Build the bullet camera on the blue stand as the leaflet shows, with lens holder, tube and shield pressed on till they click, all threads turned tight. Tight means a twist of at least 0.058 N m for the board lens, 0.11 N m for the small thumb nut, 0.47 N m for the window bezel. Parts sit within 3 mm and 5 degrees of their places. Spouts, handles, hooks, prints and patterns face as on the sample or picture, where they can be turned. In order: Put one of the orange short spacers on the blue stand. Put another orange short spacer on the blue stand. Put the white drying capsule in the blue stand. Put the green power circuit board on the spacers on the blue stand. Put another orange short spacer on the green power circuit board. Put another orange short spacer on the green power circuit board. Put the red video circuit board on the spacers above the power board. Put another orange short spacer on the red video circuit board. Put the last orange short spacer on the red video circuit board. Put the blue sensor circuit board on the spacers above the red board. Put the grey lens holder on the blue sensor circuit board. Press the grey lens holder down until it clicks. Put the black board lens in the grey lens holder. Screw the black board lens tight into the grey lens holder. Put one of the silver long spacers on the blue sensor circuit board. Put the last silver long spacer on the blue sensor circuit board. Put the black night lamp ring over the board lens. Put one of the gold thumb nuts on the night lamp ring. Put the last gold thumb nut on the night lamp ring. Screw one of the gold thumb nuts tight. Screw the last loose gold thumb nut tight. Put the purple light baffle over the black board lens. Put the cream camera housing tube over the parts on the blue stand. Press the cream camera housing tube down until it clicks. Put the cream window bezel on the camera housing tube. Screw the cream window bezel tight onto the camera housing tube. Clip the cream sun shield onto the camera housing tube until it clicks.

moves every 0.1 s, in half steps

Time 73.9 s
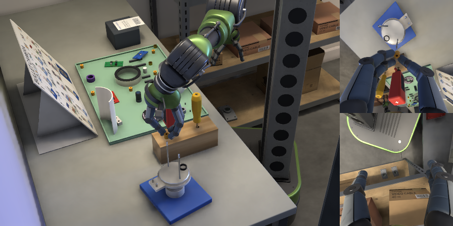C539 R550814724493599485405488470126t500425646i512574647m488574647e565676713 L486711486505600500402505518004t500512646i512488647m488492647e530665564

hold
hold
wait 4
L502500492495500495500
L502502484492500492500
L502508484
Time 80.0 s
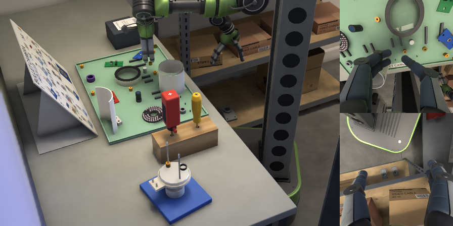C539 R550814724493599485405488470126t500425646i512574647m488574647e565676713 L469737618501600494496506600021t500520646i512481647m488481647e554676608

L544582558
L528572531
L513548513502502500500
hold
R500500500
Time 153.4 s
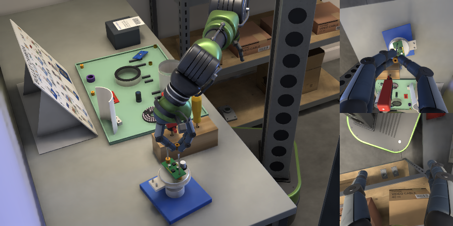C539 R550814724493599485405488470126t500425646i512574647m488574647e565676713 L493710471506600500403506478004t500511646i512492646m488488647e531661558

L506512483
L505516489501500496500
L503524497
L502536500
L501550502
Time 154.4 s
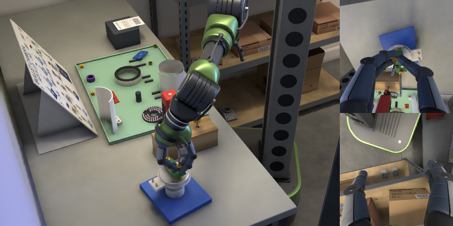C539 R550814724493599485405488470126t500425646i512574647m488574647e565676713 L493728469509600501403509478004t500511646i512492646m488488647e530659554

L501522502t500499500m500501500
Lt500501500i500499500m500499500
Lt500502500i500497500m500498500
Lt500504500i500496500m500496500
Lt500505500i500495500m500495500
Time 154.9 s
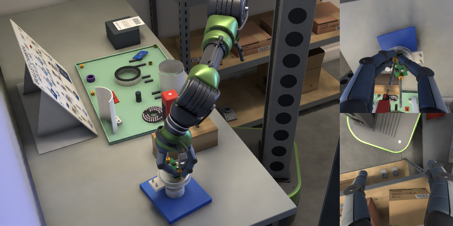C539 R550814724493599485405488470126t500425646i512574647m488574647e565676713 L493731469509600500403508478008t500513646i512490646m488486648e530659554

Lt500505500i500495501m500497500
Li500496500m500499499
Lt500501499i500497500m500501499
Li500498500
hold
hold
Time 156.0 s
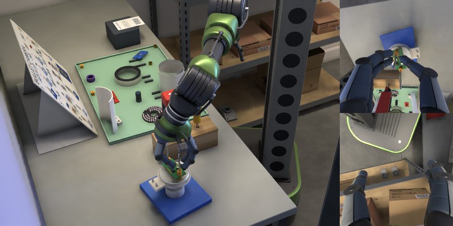C539 R550814724493599485405488470126t500425646i512574647m488574647e565676713 L493721469508600500403508478016t500517645i512485646m488484647e530660555

L503424503
L501450502
hold
hold
hold
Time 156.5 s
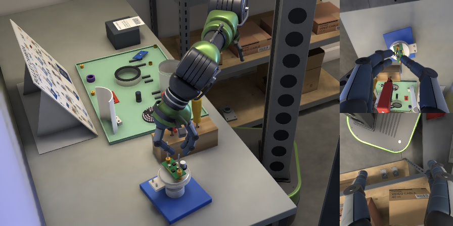C539 R550814724493599485405488470126t500425646i512574647m488574647e565676713 L493711469509600500403508478016t500517645i512485646m488484647e530660555

hold
Li500499501
Lt500508503i500491503m500492502
Lt500527506i500473505m500473505
Lt500546503i500456503m500454503
Lt500547498i500455498m500452498
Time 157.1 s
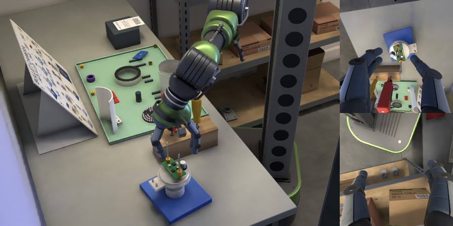C539 R550814724493599485405488470126t500425646i512574647m488574647e565676713 L493711469509600500403508478081t500550651i512453652m488451652e530659555

Lt500534495i500465495m500466495
Lt500517495
hold
hold
L485488513500510500500t500497499i500503499m500503499
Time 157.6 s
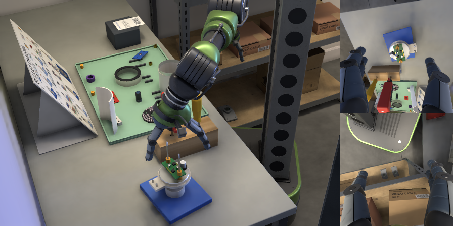C539 R550814724493599485405488470126t500425646i512574647m488574647e565676713 L493711469509600500403508478126t500574645i512427647m488427647e530659555

L465476527498520501500t500488500i500511499m500511499
L438460547497536503500t500488500i500511499
L418450563497546505500t500488500i500511500m500511500
L408442577497556505500t500488500i500512500m500512500
L406442587495562503500t500488500i500513500m500512500
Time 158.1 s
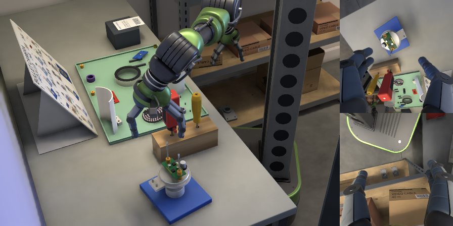C539 R550814724493599485405488470126t500425646i512574647m488574647e565676713 L479703479506600496400506506095t500556646i512444647m488444647e526661558

L408446596495566503500t500488500i500512500m500511500
L412452603495568503500t500488497i500512496m500512497
L419458610495570503500t500488492i500512491m500512493
L424464616494570501500t500487487i500514486m500513488
L427470620494572501500t500488487i500512488m500512487
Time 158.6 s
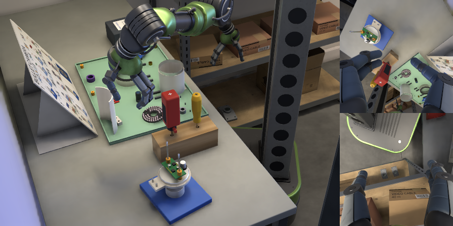C539 R550814724493599485405488470126t500425646i512574647m488574647e565676713 L461694500501599489415507551055t500537636i512466636m488464638e520663565

L428476623491570502500t500493494i500504497m500506495
L424482622488568507500t500501500i500499500m500499500
L419488619485564513500t500499498i500501498m500501497
L419496617484562515500t500498497i500503497m500503496
L421504617484560515500
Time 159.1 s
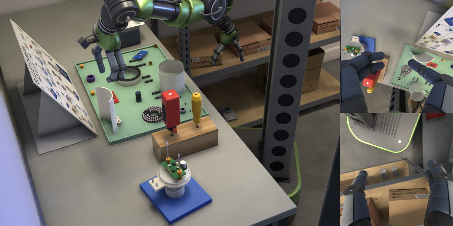C539 R550814724493599485405489470126t500425646i512574647m488574647e565676713 L444692524489598481446510584045t500531630i512470631m488470631e516666576

L429514621485560513500t500497499i500502499m500503499
L434522624485560511500t500498499
L444532627486560509500t500499500m500501500
L452542628486560507500i500501500
L462554627487560503500
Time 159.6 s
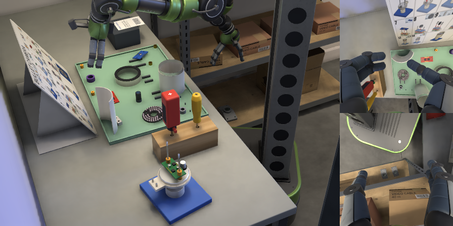C539 R550814724493599485405488470126t500425646i512574647m488574647e565676713 L431698549474594479484517597041t500530630i512471631m488472631e516670587

L471564623488562499500
L480574619489562495500
L488584612489562493500
L496594606490562489500
L504602597491562486500
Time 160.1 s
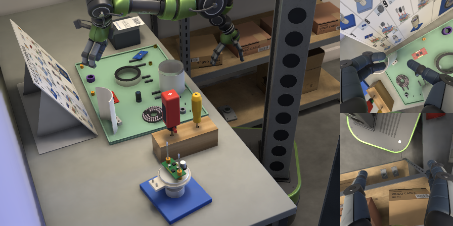C539 R550814724493599485405488470126t500425646i512574647m488574647e565676713 L427714572470594484527525593041t500530630i512472631m488472631e518672595

L512610589492562482500
L516616580492562480500
L521620569496564474500
L526622557499566471500
L531618542502566464500
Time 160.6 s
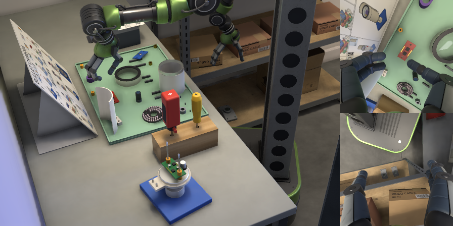C539 R550814724493599485405488470126t500425646i512574647m488574647e565676713 L431739587481598491569520570041t500530630i512472631m488472631e514671599

L530606528505566460500
L520582511508558465500
L509556498511546472500
L503530495508530483500
hold
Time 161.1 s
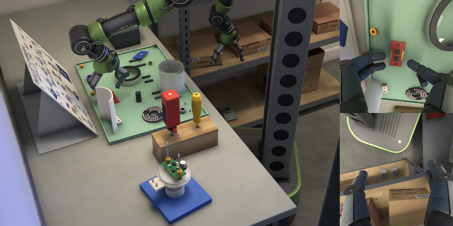C539 R550814724493599485405488470126t500425646i512574647m488574647e565676713 L434753588499600500590501543041t500530630i512472631m488472631e496662597

L504504499
hold
hold
L502498500
hold
hold
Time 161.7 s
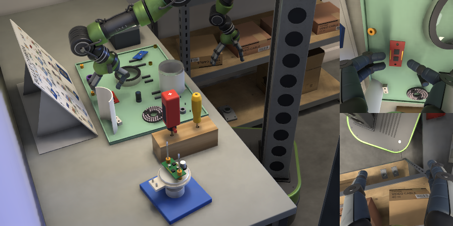C539 R550814724493599485405488470126t500425646i512574647m488574647e565676713 L434753588500600500591500542041t500530630i512472631m488472631e495661597

hold
hold
hold
L504498499
hold
hold
L502498500
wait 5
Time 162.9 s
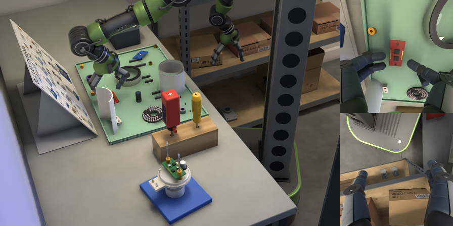C539 R550814724493599485405488470126t500425646i512574647m488574647e565676713 L434753588500600500591500542041t500530630i512472631m488472631e495661596

L502512499
L505526497
L505532497
L503530497
L502526499
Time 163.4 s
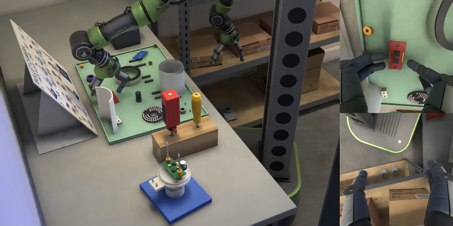C539 R550814724493599485405488470126t500425646i512574647m488574647e565676713 L434758588500600500591500542041t500530630i512472631m488472631e492659596

L502522499
hold
L502506500
hold
Lt500499500
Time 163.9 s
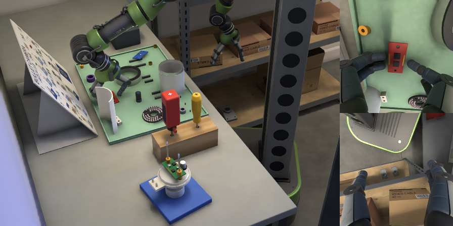C539 R550814724492599485405488470126t500425646i512574647m488574647e565676713 L434760587500600500591500542041t500530629i512472631m488472631e488656595

hold
Lt500496500i500504500m500504500
Li500505500m500505500
Lt500495500i500505500m500505500
Li500505500m500505500
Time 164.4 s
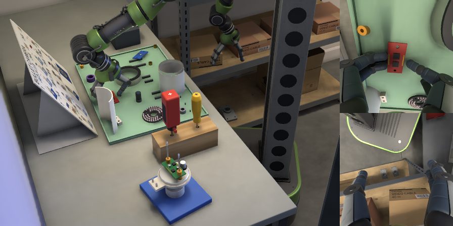C539 R550814724492599485405488470126t500425646i512574647m488574647e565676713 L435760587500600501591499542035t500527629i512476631m488476631e488656595

Lt500496500i500505500m500505500
Lt500496501i500505500m500505500
Lt500496501i500505500m500505500
Lt500495500i500505500m500505500
Lt500495500i500505500m500501500
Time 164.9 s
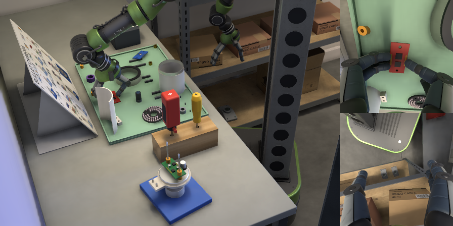C539 R550814724492599485405488470126t500425646i512574647m488574647e565676713 L434760587500600501591500542025t500524630i512482631m488482631e488656595

Lt500499499i500501499m500501499
Lt500498498i500502498m500502498
Lm500502499
Lt500497499
hold
hold
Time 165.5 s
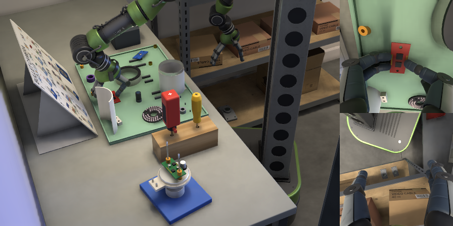C539 R550814724493599485405488470126t500425646i512574647m488574647e565676713 L434760587500600500591500542024t500523628i512483630m488482630e488656595

L502496500
L502490500
L502484500
L504480501
hold
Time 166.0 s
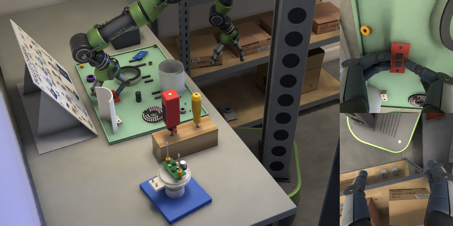C539 R550814724493599485405488470126t500425646i512574647m488574647e565676713 L434759587500600500591500542024t500523629i512482630m488482630e491658595

hold
hold
L502496500
hold
hold
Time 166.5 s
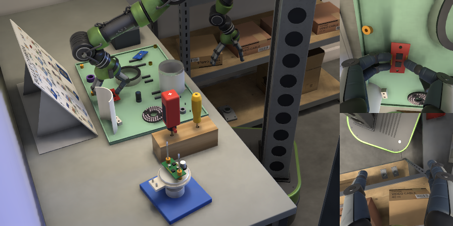C539 R550814724493599485405488470126t500425646i512574647m488574647e565676713 L434758587500600500591500542024t500523629i512482630m488482630e492659596

hold
L500484492503478503500
L496468483509456506500
L493446476513432507500i500502500m500503499
L494428474514420509500
L493410476512414509500
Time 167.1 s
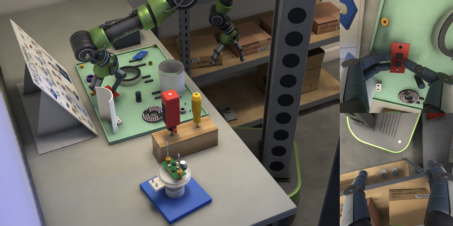C539 R550814724493599485405488470126t500425646i512574647m488574647e565676713 L433751584496600505574500567024t500523629i512483631m488482630e499663593

L495396478510412509500
L500386482507412504500
L507384481504412499500
L510392474501412496500
L511404462499410494500
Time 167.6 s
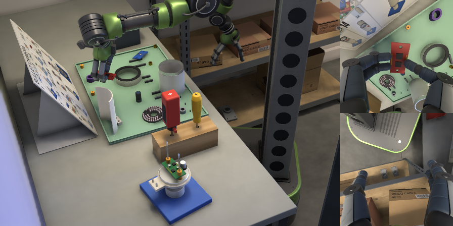C539 R550814724493599485405488470126t500425646i512574647m488574647e565676713 L432729579490599504521498598024t500523629i512483631m488483630e514670594

L510420447498410491500
L510434430498410491500
L512450414498410491500
L515460401500410492500
L520470388500410492500
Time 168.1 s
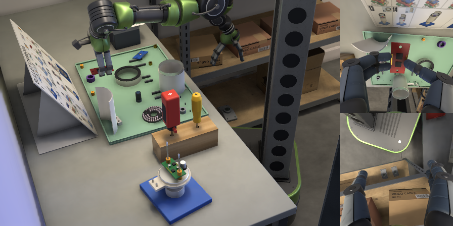C539 R550814724493599485405488470126t500425646i512574647m488574647e565676713 L434717565496600498460500591024t500523629i512483631m488483630e519671592

L527476377499410494500
L535482368501412494500
L540486364501414496500
L548490363500418498500
L556494365500422498500
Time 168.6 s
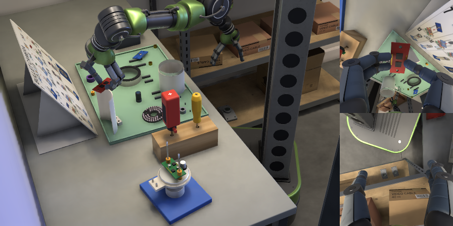C539 R550814724493599485405488470126t500425646i512574647m488574647e565676713 L441713539501600499414502551024t500523629i512483631m488483630e520671586

L564496367500426500500
L570498368500430500500
L577498374498434500500
L582500377498436500500
L589502383498440501500
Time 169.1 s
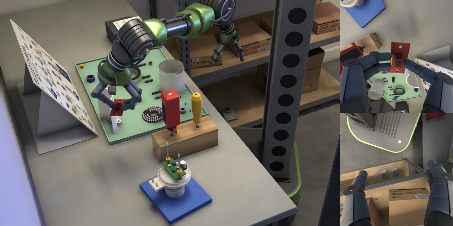C539 R550814724493599485405488470126t500425646i512574647m488574647e565676713 L454713512502600500400502504024t500523629i512483631m488483630e523669579

L594502386498440501500
L600504390500442502500
L605502395498444501500
L607504402498448501500
L607504412498452501500
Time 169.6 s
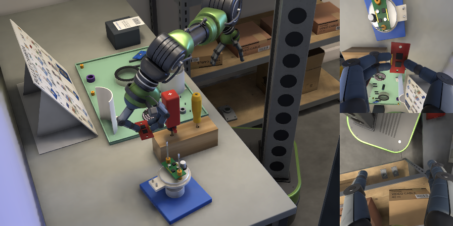C539 R550814724493599485405488470126t500425646i512574647m488574647e565676713 L474714489501600501407501465024t500523629i512483631m488483630e528668572

L591502429498460501500
L572502447498468500500t500497500m500504498
L544498469498480500500
L524498485
hold
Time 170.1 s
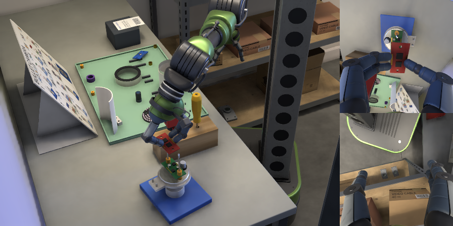C539 R550814724492599485405488470126t500425646i512574647m488574647e565676713 L487715479500600500416500446023t500523630i512483631m488483630e532667569

hold
hold
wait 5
L501498504
hold
hold
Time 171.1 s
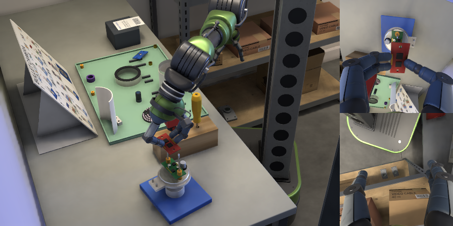C539 R550814724493599485405488470126t500425646i512574647m488574647e565676713 L488715479500600500416500446023t500523630i512483631m488483630e532668569

hold
L501498502
Lt500496498
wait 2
L511500496495502503500
L520502492488502506500
L523506491488502507500
L518510494490500506500
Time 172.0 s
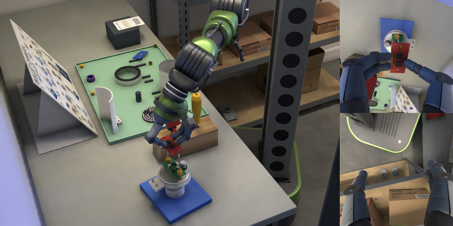C539 R550814724493599485405488470126t500425646i512574647m488574647e565676713 L489716477498600496416496446023t500523630i512483631m488483630e533669571

L511516496
L506524499498500501500
L502540500
L500552502
L501560502
